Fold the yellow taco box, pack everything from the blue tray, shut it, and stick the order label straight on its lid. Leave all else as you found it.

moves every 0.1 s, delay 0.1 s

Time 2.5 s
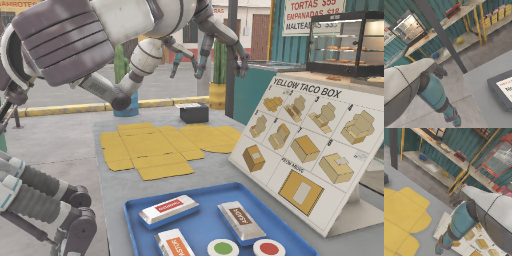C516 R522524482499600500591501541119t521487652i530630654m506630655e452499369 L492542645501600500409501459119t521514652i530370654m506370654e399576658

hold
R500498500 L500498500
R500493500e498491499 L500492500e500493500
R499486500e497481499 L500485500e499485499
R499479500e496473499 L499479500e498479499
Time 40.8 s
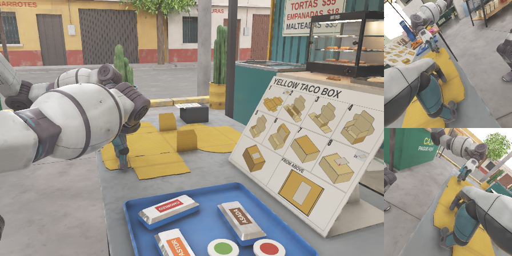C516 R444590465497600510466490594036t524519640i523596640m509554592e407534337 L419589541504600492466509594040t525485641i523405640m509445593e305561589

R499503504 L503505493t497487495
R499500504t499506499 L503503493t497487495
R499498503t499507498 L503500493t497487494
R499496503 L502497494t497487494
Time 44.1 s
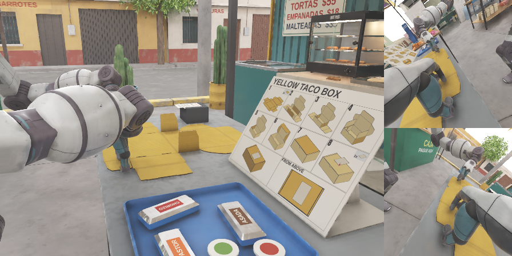C516 R445591461496599511466488593031t522524638i523596641m509554592e406532334 L418590544504599488467512594032t522477637i523404640m509445593e303561589

R496499510t498498501 L504498490
R496491510 L503490490t499499501
R495482511t500503500 L504481488t498496499
R494475516t501506498 L506476484t499493498
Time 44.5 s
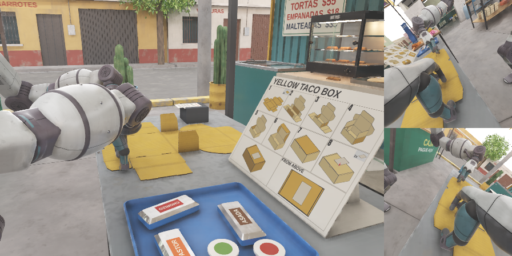C516 R444589464496599510466489594039t522515641i523596641m509554592e407533337 L419588540504599489467511594040t524485641i523404640m509445593e305561589

R491476521t500509496 L507476478t498490496
R488481526502499501500t499513495 L508481473497501499500t498488495
R487486531504499502500t499516494 L510486469t498485494
R486495535506499504500t500518492 L512497466493500499500t498485494
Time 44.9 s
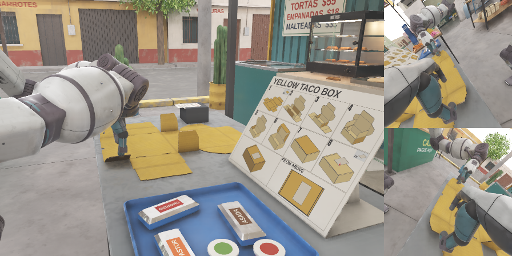C516 R443578470498600509466490594045t523510643i523596641m509554592e411532340 L421576535505599491467510594043t524488642i523404640m509445593e312560589

R486505536509499505500t500511497i500498497 L513506467490500498500t500493498i501502497
R490515530512500506500t501497503i501495494 L512512474488500497500t501504503i501505495
R493508522515501505500t500494504i501494495e487517503 L508506480486500495500i501505495
R492511515517500505500 L504511482484500493500t500504502i501504497
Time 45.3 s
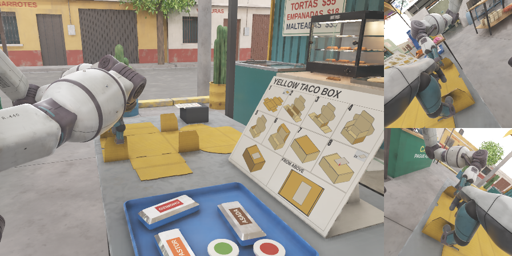C516 R438577484493598518467480592030t523523638i524593638m509554592e412539347 L426575521506598481468520592030t523476637i524407637m509445593e316565583

R493516513519500506500i501495499 L503516484482500493500i500505499e482522471
R496523511517500506500t501500501i501495500 L504523488484500494500i501505500
R498527509512500505500i501495500 L504527491488500496500i501504500
R498518506507500502500t501502498i499500500 L502519495493500498500t501499499i500501500
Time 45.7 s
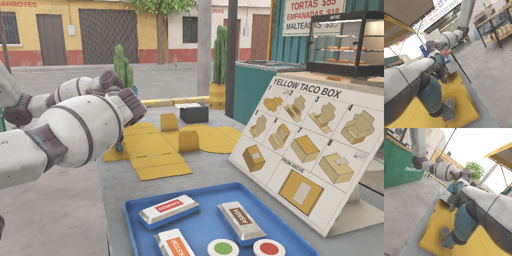C516 R434583490485590542469456584031t522520640i525587635m509554592e403548348 L428581514515590458471545585031t523480639i525413635m509445593e310573572

R499506501501500500500t501506495i500498499m500500499 L499505500499500500500t501494497i500502500m500500499
R502487493494500498500t502509495i501495498m500499496 L497486508506500502500t502491496i501505498m500501496
R507464482488500496500t502510496i501493497 L495464520512500504500t502490496i501507497
R511454469485500495500t501505498i500498499m500500498 L489454532515500505500t501495498i500502499m500500498
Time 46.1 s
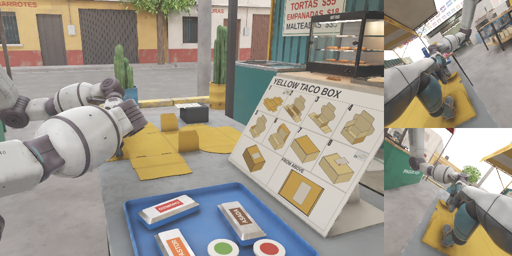C516 R435584490485589542470455584022t524527635i526583634m509554591e402549348 L428582514515589457471546584023t523474635i526416634m509445592e309574572

R514461460484500495500t500500499i499504501m500501502 L485461540516500506500t500500499i499496501m500500502
R523472457486500495500t500493500i498511502m500501504e515461481 L491472547514500505500t500507500i498489503m500500503
R533483459488500496500t500497500i499506502e511468485 L500483553511500505500t500503500i499494502m500500503
R542495462492500498500t500496500i499506501e507480492 L509495556507500504500t500504500i499495501
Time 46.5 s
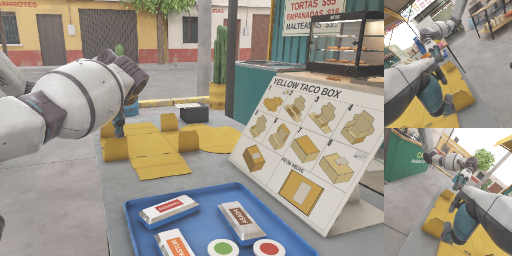C516 R442567473493597522467477592019t524530633i525585634m509554591e410531339 L423566532509597478468523592020t524470633i525415634m509446591e313560589

R548503465496499499500t499495503i499506503e505488497 L515503558504500502500t500505503i499494503
R550507467497499500500t498493506i498507506 L517508557503500501500t498507506i498493505
R551507467497500499500i499505505 L517507556503500501500
R550508467t500497503 L517508557t499503503
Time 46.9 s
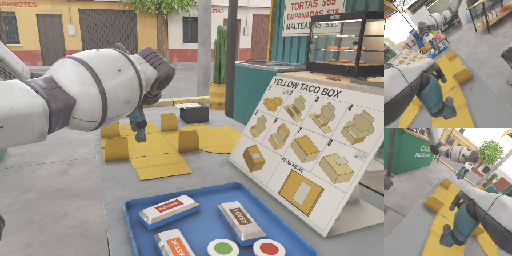C516 R462568457495599514466485593030t523523636i524594638m509554593e413525336 L429566557505599486467515593031t524477636i524406638m508446593e316552596

R546507469498500499500 L516508553502500501500
R529505481 L510505532
L503501511
hold
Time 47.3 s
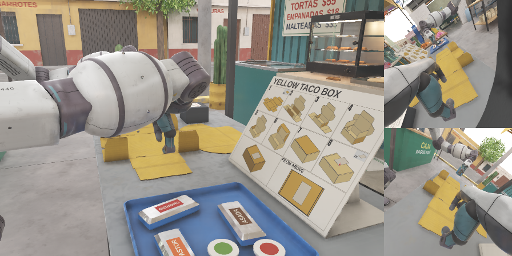C516 R480571445496599513466487593034t523520639i523596641m509554593e415524339 L435569578504599487467513594035t523480639i523404640m509446593e322547600

L499499499
hold
R501501500
R502502500 L501501500
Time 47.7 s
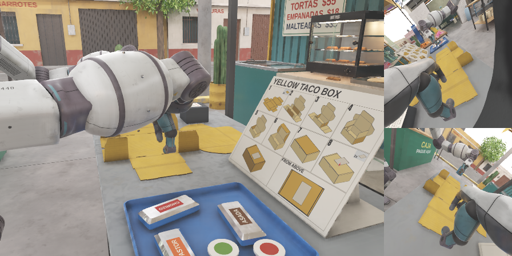C516 R480570445496599512466488593034t524521639i523596641m509554593e416524339 L435569578504599488467513594034t523480639i523404640m508446593e322546600

R502502500 L502502500
R502501500
R501501500 L501501500
L501500500
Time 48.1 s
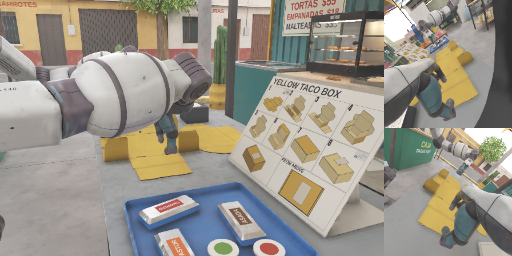C516 R481571445496599512466488593034t524521639i523596641m509554593e416524339 L436570578504599488467513594034t523480639i523404640m508446593e322547599

hold
R500501500 L500501500
R499513502 L501514498
R499530505e499509504 L503531496
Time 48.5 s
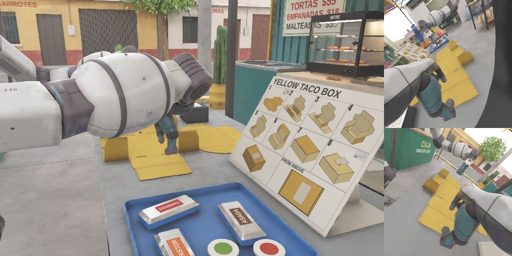C516 R481572445496599512466488593034t524520639i523596641m509554593e416524339 L436570578504599488467513594034t523480639i523404640m508446593e323547599

R499539506 L504540495
R499538506500501500500 L503538495
R498531504 L502530496
R499523502 L500523497
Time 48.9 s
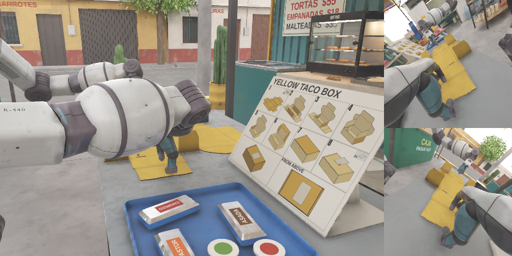C516 R480588448496599512467488593034t524520639i524596641m509554593e415530342 L437586575504599488467513594035t523480639i523404640m508446593e322552596

R499512501 L500513499
R499506500 Lt501500500
hold
hold
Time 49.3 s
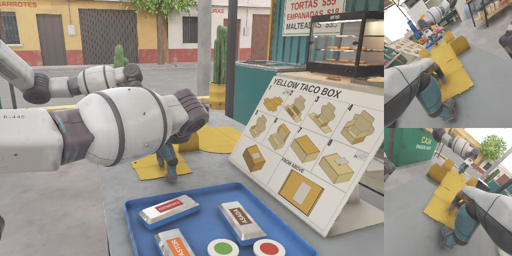C516 R480591448497599511467488594033t522521638i524596641m509554593e414532343 L437590575504599489467512594033t522479638i523404640m508446593e322553594

R498504505500500501500 L502505494
R496504510t501499502 L503504489t502501502
R496504512 L504504488t502502502
R497504511 L504504489
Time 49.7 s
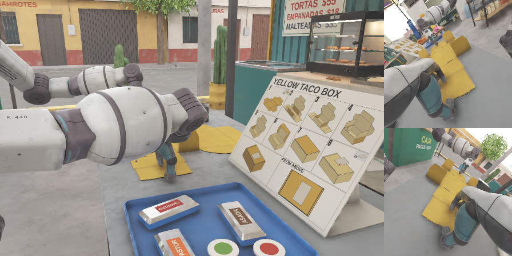C516 R479591450497599511467489594034t523520638i524596641m509554593e415532344 L438590573504599489467511594034t523480638i523404640m508446593e322553594

R497505509t501500501 L503505491
Lt501497501
R498504505t501504500 L502504495498501500500
R498501504t501505500 L502502495t501495499
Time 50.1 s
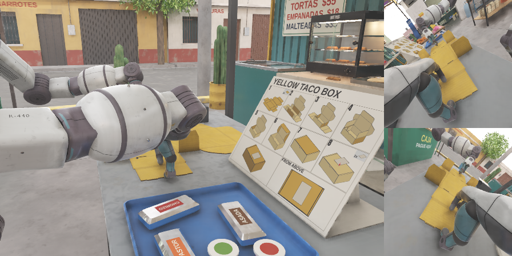C516 R479591451497600510467490594038t523516640i524596641m509554593e415532345 L439589572504599490467511594038t524484640i523404640m508446593e323554593

R499499503t501506499 L501500496t500494498
R499497503t501507498 L500498497t500492498
R498497503t500508497 L500497497t499492497
Rt499508496 Lt499492497
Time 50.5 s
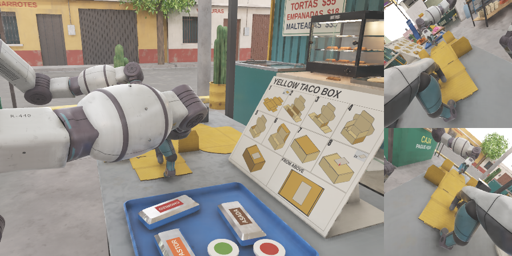C516 R479590452497599510467489594038t525517641i524596641m509554593e415532344 L439588572504599489468511594038t525483641i523404640m508446593e323553594

Rt499509496 Lt498492496
Rt498509496 Lt498491496
R498499504t498509496 L502499495
R498493505t498509495 L502494494t498490495
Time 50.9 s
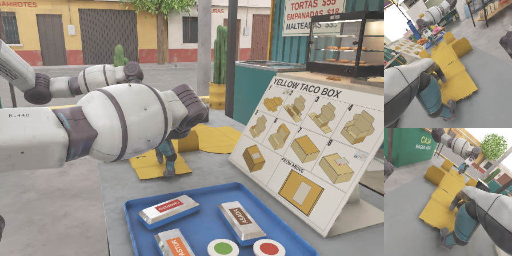C516 R479589451496599511467489594037t525518641i524596641m509554593e415532344 L438588572504599489467512594037t524482640i523404640m508446593e323553594

R497488506t498509495 L502489493
R496485507t498510495 L502486492
R496487508t497510495 L502487491t498489494
R497493508t498509495 L502493492
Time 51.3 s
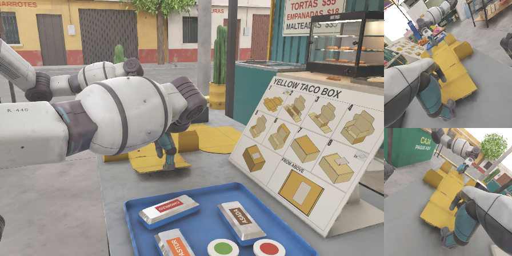C516 R479584451497599510467489594035t524519639i524596641m509554593e415531344 L439583572504599489467511594036t524481639i523404640m508446593e324552595

Rt498509495 Lt498490495
R498502506 L503503493
hold
Rt498508497
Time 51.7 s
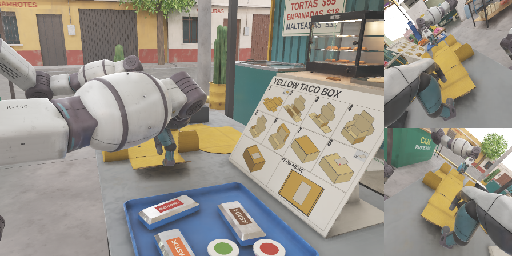C516 R479583452497599510467489594034t524521637i524596641m509554593e416530343 L439581571504599490467511594033t523479637i523404640m508446593e324552595

Lt498492497
R498502507t498507498 L503503493t499492498
R497497510e502498502 L504497490
R496491513 L505491486t499492499
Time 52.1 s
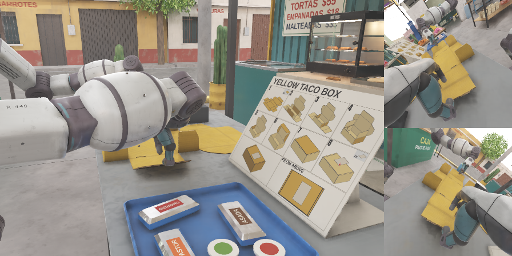C516 R478582452497599510467489594034t523521637i524596641m509554593e416530343 L439581571504599490467511594034t523479637i523404640m508446593e324552595

R494489516t498508499 L506490484
R494490517t497508499 L506492483t498492499
R495491516 L507492484
R496493516t499506500 L507494485t499493500
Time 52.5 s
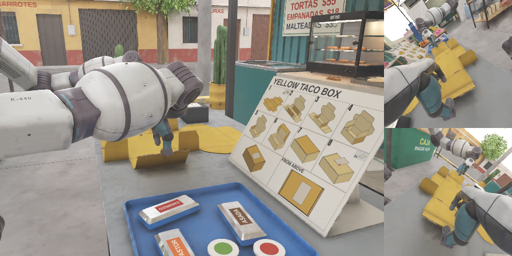C516 R476576457497599510467489594032t522522637i524596641m509554593e418528345 L440575566504599489467511594033t522478637i523404640m508446593e326551595

R497497511t499505501 L505498489t499494501
L503502495499500500500
Rt500503502 Lt500496501
Rt500502502 Lt500498501
